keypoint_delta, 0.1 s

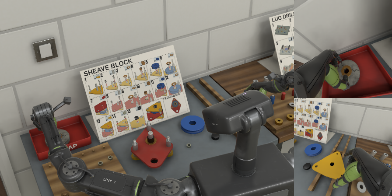R 370 1088 1387, -47 86 -21, -42 -1 91, 69, tips 15 -10 124, 15 104 124, 6 44 74, -10 40 66, -22 39 60. L -425 1125 1307, 19 98 11, 56 -2 -83, 32, tips 16 -15 109, 15 -79 110, 6 -44 75, -10 -40 66, -21 -39 59. Base. Camera 1178, -3 60 80, 100 5 0

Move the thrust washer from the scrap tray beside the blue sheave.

R500500500502500496498500504t500499500i500501500m500500500r500500500l500500500 L491507497511497509521496505t500495500i501505499m500500498r500499498l500500499 B500500500
